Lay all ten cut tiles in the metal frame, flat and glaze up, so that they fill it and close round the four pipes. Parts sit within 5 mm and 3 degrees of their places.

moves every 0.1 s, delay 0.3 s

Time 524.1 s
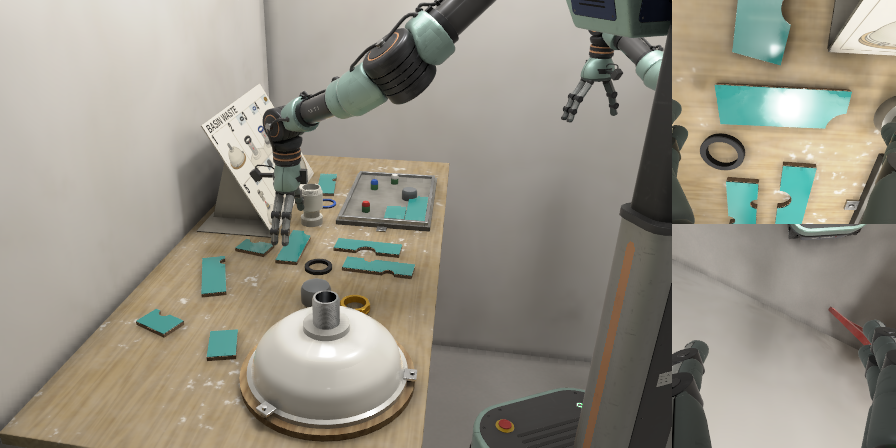C526 R671614645500600500405500469126t500425646i512574647m488574647e694581574 L474650553501600501520499598126t500589637i512412638m488412638e527554506

L501513500
L502526500
L503530500499501500500
L502523500
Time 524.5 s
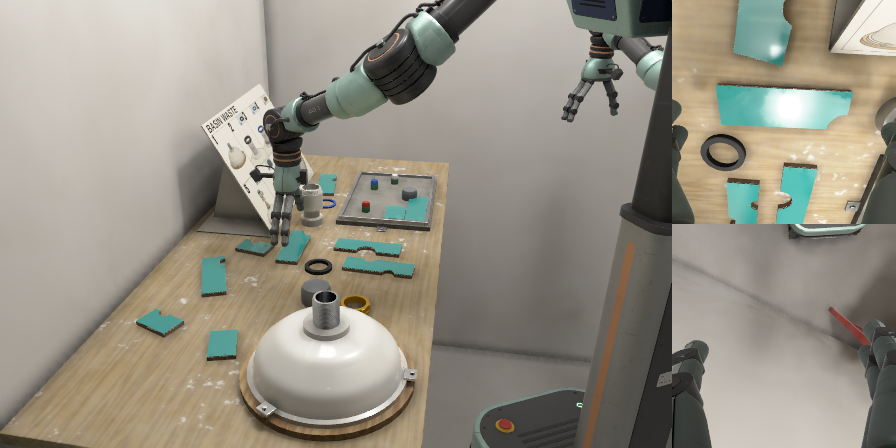C526 R670614645500600500405500469126t500425646i512574647m488574647e694581574 L474651552500600501520499598126t500589637i512412638m488412638e528555507

L502514500
hold
hold
hold
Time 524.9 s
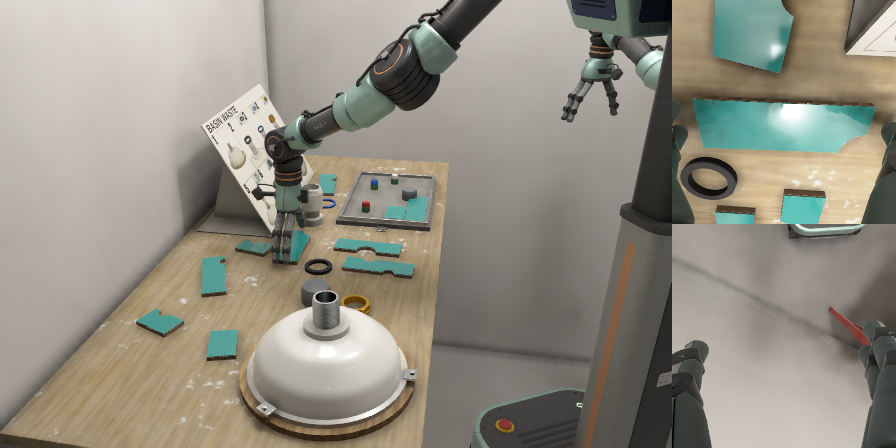C526 R670614645500600500405500469126t500425646i512574647m488574647e694581574 L474661553501600500521500598126t500589637i512412638m488412638e531560516

hold
hold
Lt500492505i500504503m500504503
hold
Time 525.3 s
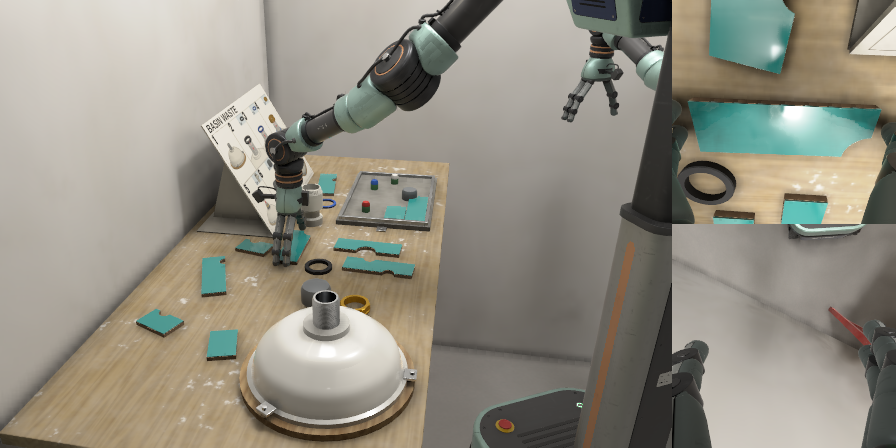C526 R670614645500600500405500469126t500425646i512574647m488574647e694581574 L474662553500600500521500598126t500589637i512412638m488412638e531560517

Li500504503m500504503
Lt500495503i500505503m500505503
Li500505503m500505503
Lt500501500i500505503m500505503
Lt500499500i500499500m500499500
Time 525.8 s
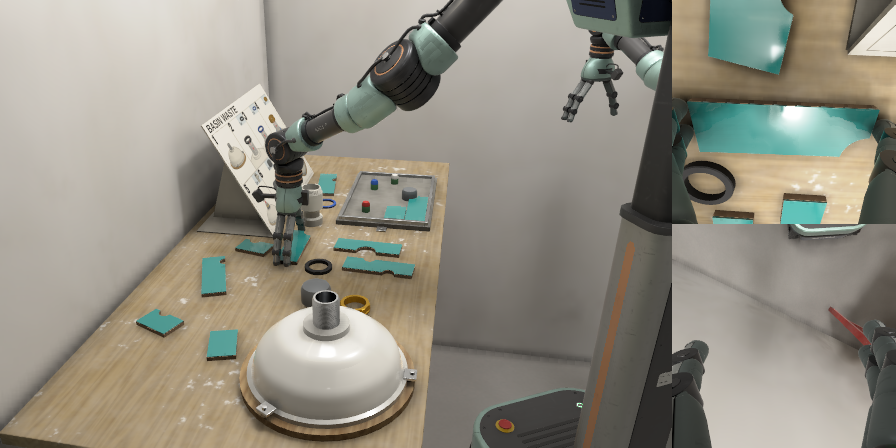C526 R671614645500600500405500469126t500425646i512574647m488574647e694581574 L474662553500600500521500598126t500582641i512417642m488417642e531560517

Lt500494503i500503501m500503501
Lt500488505i500506502m500506502
Lt500485506i500510504m500510504
L501489499
L500471498i500510504
L500452499500504501500m500510504
L502439499501512500500
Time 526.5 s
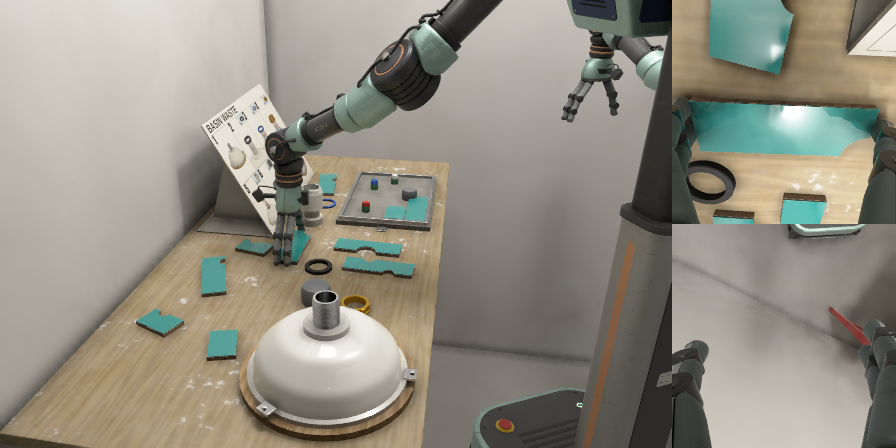C526 R671614645500600500405500469126t500425646i512574647m488574647e694581574 L474662553500600500521500598126t500581642i512419642m488419642e531560517

L510441506501521500500
L521450517500529499500
L531467528500534499500
L535484533500534500500
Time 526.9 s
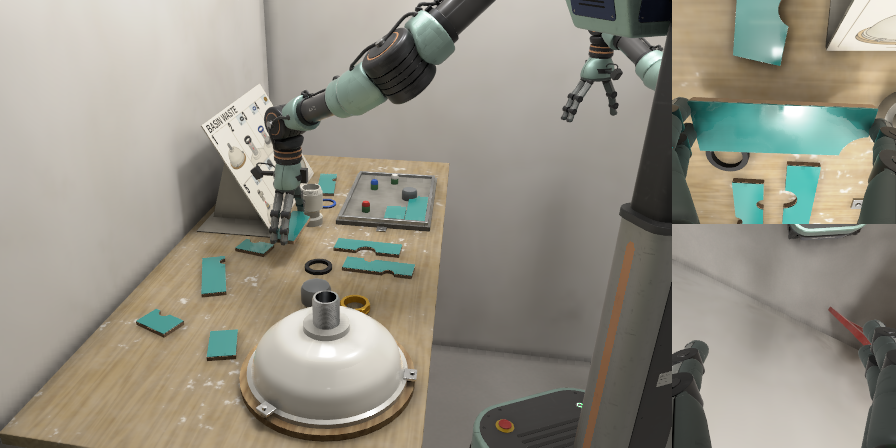C526 R670614645500600500405500469126t500425646i512574647m488574647e694581574 L474642552499600500531500595126t500580642i512419642m488419642e523547499

L538494535500535500500
L538498534500535500500
L536498532500534499500
L535499531500533499500
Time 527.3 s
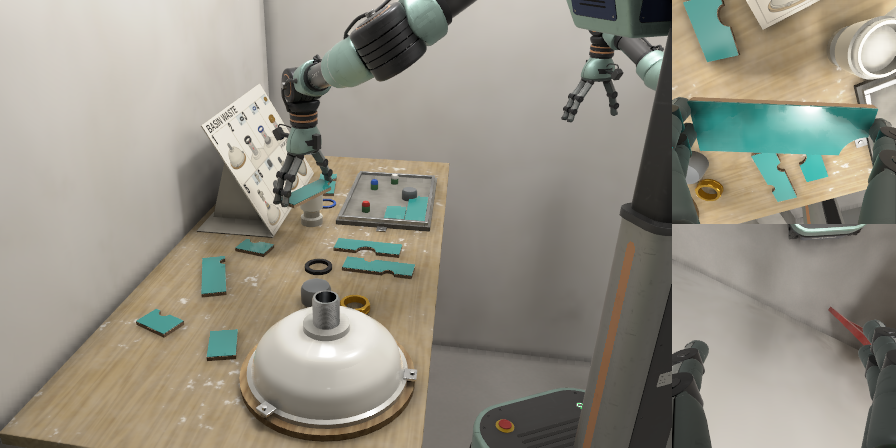C526 R671614645500600500405500469126t500425646i512574647m488574647e694581574 L484631562499600500566500575126t500580642i512419642m488419642e522544498

L535499531500534500500
L535499531500534500500
L535498531500534500500
L535498531501534500500
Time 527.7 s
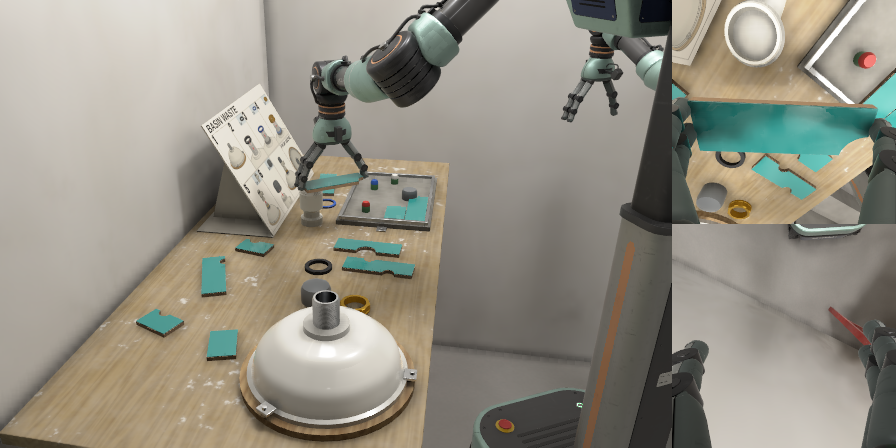C526 R670614645500600500405500469126t500425646i512574647m488574647e694581574 L499631576500600500594500534126t500580642i512419642m488419642e530556504

L534498531501535500500
L534499530500535500500
L534499530500534500500
L534499530500534501500
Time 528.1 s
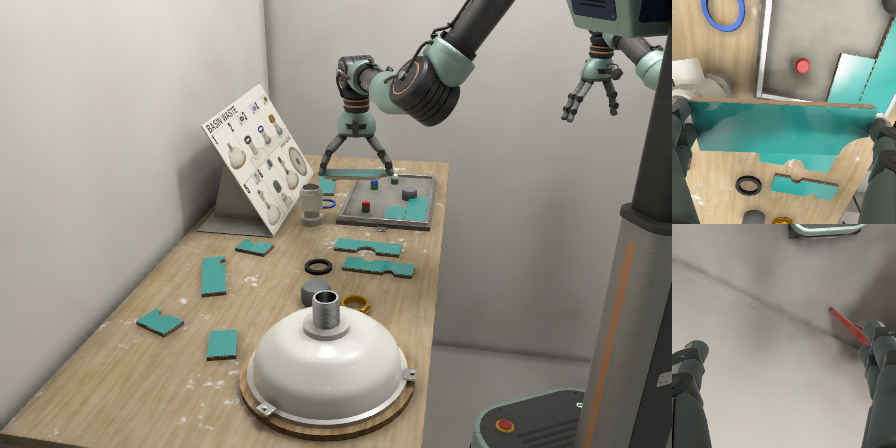C526 R670614645500600500405500469126t500425646i512574647m488574647e694581574 L513631589500600500599500486126t500580642i512419642m488419642e540568514

L534498531500534501500
L535498532500534500500
L536498532500534500500
L537499532500534500500
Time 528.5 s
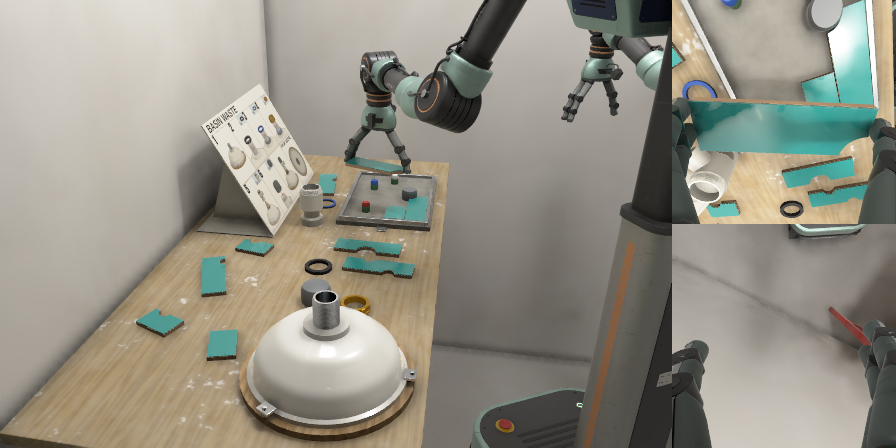C526 R670614645500600500405500469126t500425646i512574647m488574647e694581574 L527631602500600500580500440126t500580642i512419642m488419642e554575527

L538499534500535500500
L539499535501535500500
L537509533501534501500
L532526529500534501500
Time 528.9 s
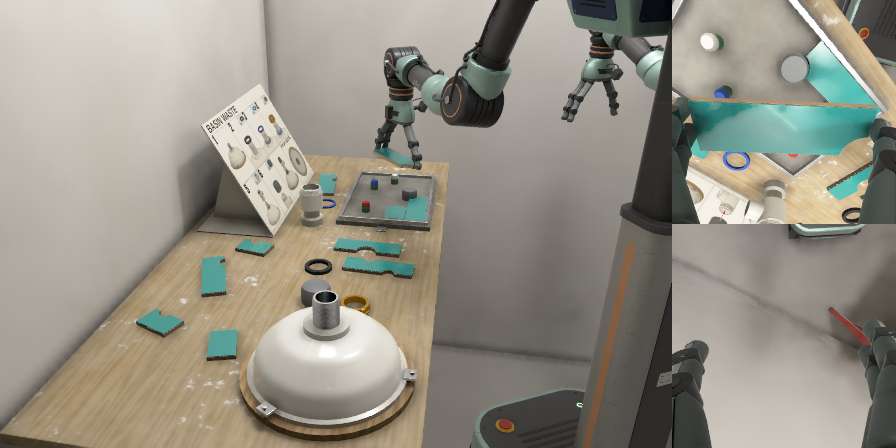C526 R671614645500600500405500469126t500425646i512574647m488574647e694581574 L541631616500600500543500410126t500580642i512419642m488419642e568578541

L522538519500528500500
L510544509501516500500
L502535501501506500500
L499517498
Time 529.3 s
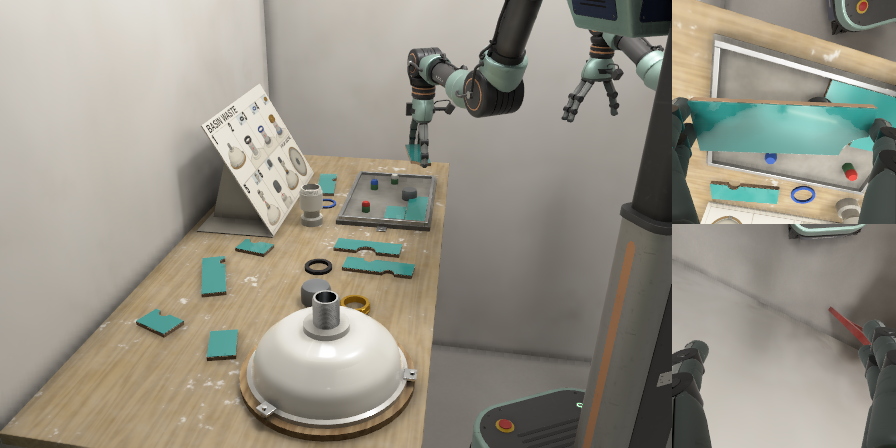C526 R671614645500600500405500469126t500425646i512574647m488574647e694581574 L558639631499600500489500401126t500580642i512419642m488419642e581575556

hold
L500499498
hold
hold
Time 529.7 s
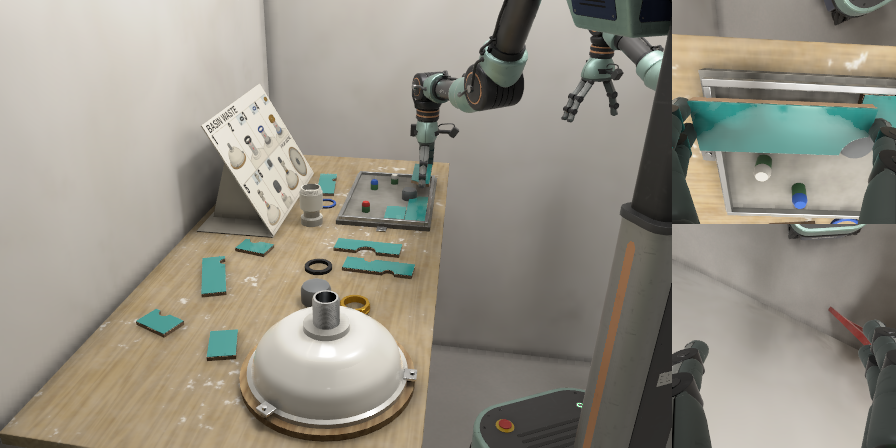C526 R671614645500600500405500469126t500425646i512574647m488574647e694581574 L559650633500600500480500402126t500580642i512419642m488419642e581574557

hold
L499499499
hold
Lt500488505i500511505
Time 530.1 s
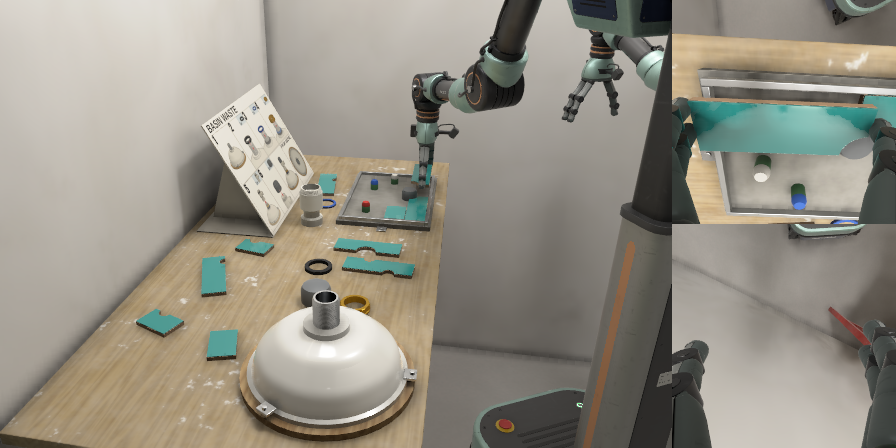C526 R671614645500600500405500469126t500425646i512574647m488574647e694581574 L559650632500600501480501402126t500580642i512419642m488419642e581574557

hold
hold
L500499497500501500500
L500501496500502499500
